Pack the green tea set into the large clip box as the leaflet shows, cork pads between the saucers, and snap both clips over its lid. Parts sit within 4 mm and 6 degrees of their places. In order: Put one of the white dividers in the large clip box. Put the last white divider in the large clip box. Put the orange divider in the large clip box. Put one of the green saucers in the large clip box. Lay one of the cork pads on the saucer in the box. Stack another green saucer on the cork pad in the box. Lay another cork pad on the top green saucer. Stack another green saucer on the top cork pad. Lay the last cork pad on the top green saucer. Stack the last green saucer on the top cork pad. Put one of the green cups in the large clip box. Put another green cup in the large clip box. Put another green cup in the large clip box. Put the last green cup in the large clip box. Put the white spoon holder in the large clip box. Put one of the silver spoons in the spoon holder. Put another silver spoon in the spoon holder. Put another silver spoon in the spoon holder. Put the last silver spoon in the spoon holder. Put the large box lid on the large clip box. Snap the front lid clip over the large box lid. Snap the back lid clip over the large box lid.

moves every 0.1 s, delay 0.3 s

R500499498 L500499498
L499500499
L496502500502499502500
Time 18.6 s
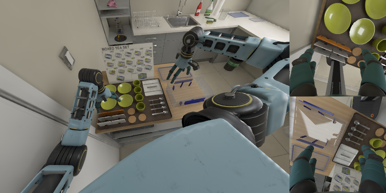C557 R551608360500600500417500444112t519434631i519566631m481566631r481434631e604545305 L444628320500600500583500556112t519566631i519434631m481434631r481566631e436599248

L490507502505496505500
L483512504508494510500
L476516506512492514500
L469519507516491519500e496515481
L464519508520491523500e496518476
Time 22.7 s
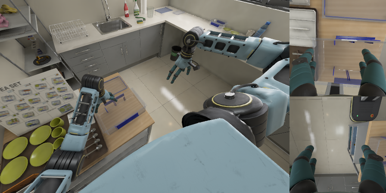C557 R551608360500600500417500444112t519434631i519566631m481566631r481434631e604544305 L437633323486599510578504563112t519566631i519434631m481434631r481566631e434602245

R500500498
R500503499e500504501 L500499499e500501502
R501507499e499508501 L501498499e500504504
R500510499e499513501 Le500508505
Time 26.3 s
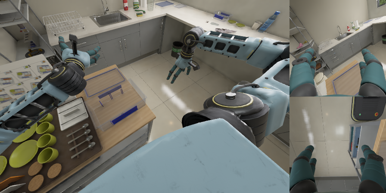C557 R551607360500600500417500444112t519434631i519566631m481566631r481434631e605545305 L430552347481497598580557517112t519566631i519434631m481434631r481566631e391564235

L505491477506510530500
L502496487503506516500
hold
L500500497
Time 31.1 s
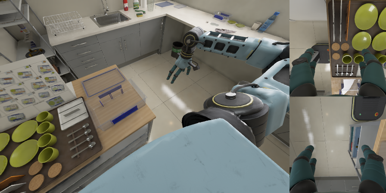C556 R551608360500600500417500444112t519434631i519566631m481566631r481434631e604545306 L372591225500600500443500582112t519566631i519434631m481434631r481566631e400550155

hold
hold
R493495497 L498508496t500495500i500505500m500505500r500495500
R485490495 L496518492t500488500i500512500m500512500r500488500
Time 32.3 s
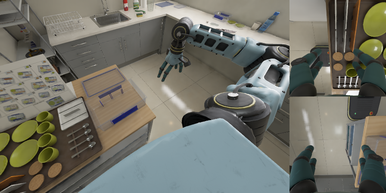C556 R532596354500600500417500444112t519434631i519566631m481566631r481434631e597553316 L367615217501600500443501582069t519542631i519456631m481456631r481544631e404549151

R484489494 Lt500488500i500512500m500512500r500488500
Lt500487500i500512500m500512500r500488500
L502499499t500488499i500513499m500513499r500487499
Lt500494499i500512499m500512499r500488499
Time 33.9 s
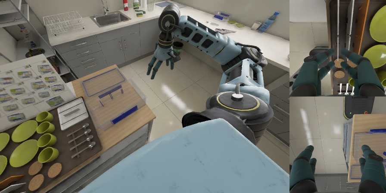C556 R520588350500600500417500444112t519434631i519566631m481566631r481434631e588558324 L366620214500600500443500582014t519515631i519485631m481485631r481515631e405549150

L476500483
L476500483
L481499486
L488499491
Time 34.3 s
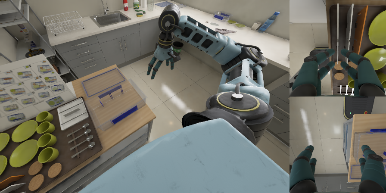C556 R520588350500600500417500444112t519434631i519566631m481566631r481434631e588558324 L361620211500600500443500582014t519515631i519485631m481485631r481515631e405549150

hold
hold
hold
hold
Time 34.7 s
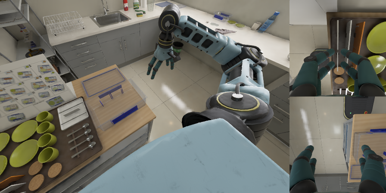C556 R520588350500600500417500444112t519434631i519566631m481566631r481434631e588558324 L356620207501600500443500582014t519515631i519485631m481485631r481515631e405549150

L501506499
L501514499
L501522499
L501527499
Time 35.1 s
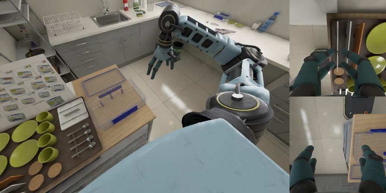C556 R520588350500600500417500444112t519434631i519566631m481566631r481434631e588558324 L355620207500600500443500582014t519515631i519485631m481485631r481515631e404549150

L501525500
L501519499
L501511499
hold
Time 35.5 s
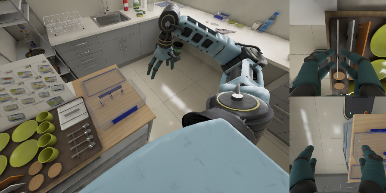C556 R520588350500600500417500444112t519434631i519566631m481566631r481434631e588558324 L355628207500600500443500582014t519515631i519485631m481485631r481515631e403549152

hold
hold
hold
L501500500t500495500i500505500m500505500r500495500
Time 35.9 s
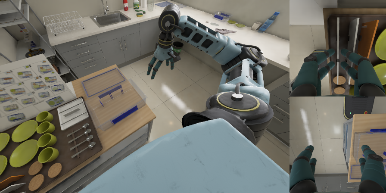C556 R520588350500600500417500444112t519434631i519566631m481566631r481434631e588558324 L355631207500600500443500582014t519515631i519485631m481485631r481515631e402549153

L501500501
Lt500495500
Lt500495500i500505500m500505500r500495500
Lt500495500i500505500m500505500r500495500
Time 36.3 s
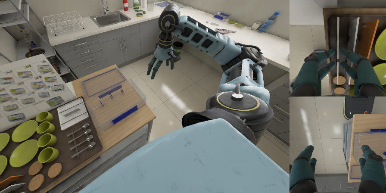C556 R520588350500600500417500444112t519434631i519566631m481566631r481434631e588558324 L356631207500600500443500582007t519511631i519488631m481488631r481512631e402549153

L501499499t500495500i500505500m500505500r500495500
L501494499t500498499i500502499m500501499r500499499
L501488499t500495497i500508496m500507496r500494497e502502498
L501475500t500491495i500514493m500514493r500488494e506502494
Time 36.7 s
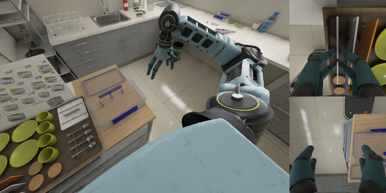C556 R520588350500600500417500444112t519434631i519566631m481566631r481434631e588558324 L356631207500600500443500582000t519507632i519491632m481491632r481508631e402549153

L502463500t500489494i500517491m500517492r500484492
L504450502i500516492
L509444507500502500500t500490495m500515493
L523454523499507500500
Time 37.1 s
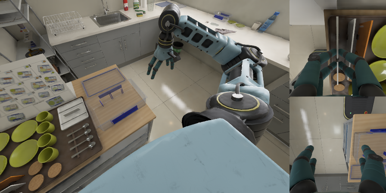C556 R520588350500600500417500444112t519434631i519566631m481566631r481434631e588558324 L356624207500600500443500582000t519506631i519492631m481493631r481507631e404549151

L538469540499512500500
L550484553500515499500e483504515
L556492558500517499500e477506523
L559495560500518499500
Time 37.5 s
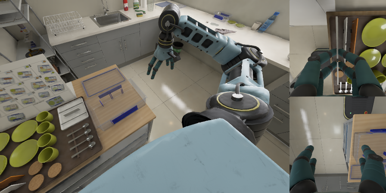C556 R520588350500600500417500444112t519434631i519566631m481566631r481434631e588558324 L361609214499600500448500586000t519506630i519492631m481493631r481507631e404548151

L559496560500518499500
L560496560500518499500
L560496561501518499500
L560497561501518499500
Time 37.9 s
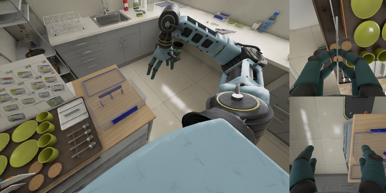C556 R520589350500600500417500444112t519434631i519566631m481566631r481434631e588558324 L380607234499600499466500594000t519506630i519492631m481493631r481507631e396550159

L560497561501518499500
L560497561501518499500
L560497560501518499500e487503584
L560498561501518499500
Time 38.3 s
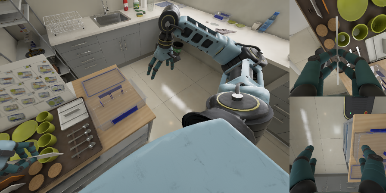C557 R520589350500600500417500444112t519434631i519566631m481566631r481434631e588558323 L399606255499600499486501599000t519506630i519492631m481493631r481507631e385552180

L560498560501518500500
L560499561501518500500
L560500560501518499500
L560501560501518499500
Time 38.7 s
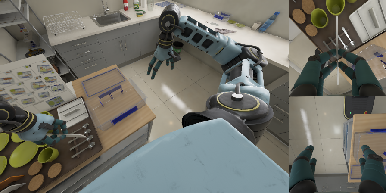C557 R520588350500600500417500444112t519434631i519566631m481566631r481434631e588558323 L418605276499600499507501600000t519506630i519492631m481493631r481507631e381553209

L560502560501518499500
L560502560501518499500
L560502560502518499500
L560501560502518499500
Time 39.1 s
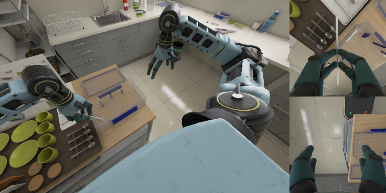C557 R520588349500600500417500444112t519434631i519566631m481566631r481434631e588557323 L437605296499600498528502596000t519506630i519492631m481493631r481507631e391554237

L559501559502518500500
L556501555502517500500
L551501550502516500500
L541501539502512500500
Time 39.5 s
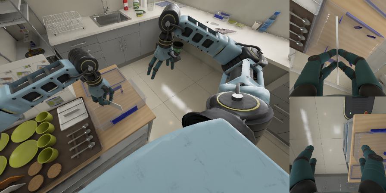C557 R520588349500600500417500444112t519434631i519566631m481566631r481434631e588557323 L456605317500600498547502588000t519506630i519492631m481493631r481507631e410554257

L529501528502509500500
L517500516
hold
L503500501502501499500
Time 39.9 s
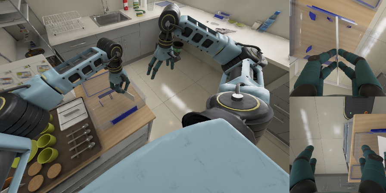C557 R520588349500600500417500444112t519434631i519566631m481566631r481434631e587557323 L470606332499600498560502580000t519506630i519492631m481493631r481507631e431552267

hold
hold
L500499498501500500500
hold
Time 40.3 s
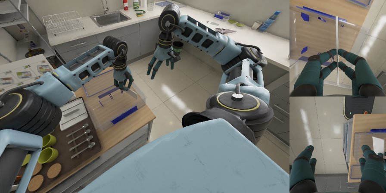C557 R520588349500600500417500444112t519434631i519566631m481566631r481434631e588557323 L472606335500600499562501579000t519506630i519492631m481493631r481507631e434552268

R500499498
hold
L499502498
L498505496499501500500
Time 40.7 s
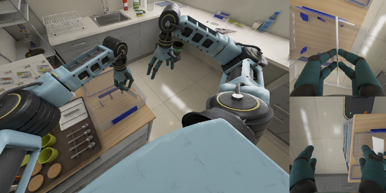C557 R520588349500600500417500444112t519434631i519566631m481566631r481434631e588557323 L472606335500600500562500578000t519506630i519492631m481493631r481507631e434552268

L498507495499503500500
L498507495499505500500t500491496
L499505496500506500500
L500503497500507500500
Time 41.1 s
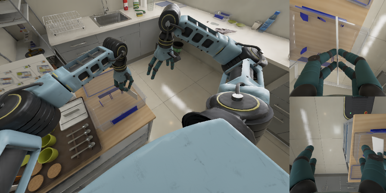C557 R520588349500600500417500444112t519434631i519566631m481566631r481434631e588557323 L472607334500600499563501578000t519506630i519492631m481493631r481507631e433553268

L500502497500507500500
L500502498500508500500
L500502498500507500500
L500502498501507500500
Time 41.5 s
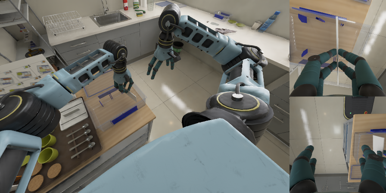C557 R520588349500600500417500444112t519434631i519566631m481566631r481434631e588557323 L472609333500600499569501573000t519506631i519492631m481493631r481507631e433554268

L500501498501506500500
L499501498500505500500
L499501499500504500500
L499502499500504500500
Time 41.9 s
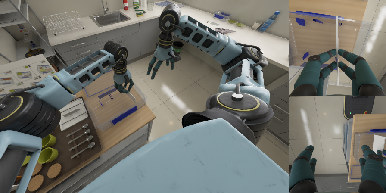C557 R520588349500600500417500444112t519434631i519566631m481566631r481434631e588557323 L472610333500600499574501567000t519506631i519492631m481493631r481507631e432554268

L500502498500505500500
L500501498500505500500
L500502498500504500500
L500503498500504500500
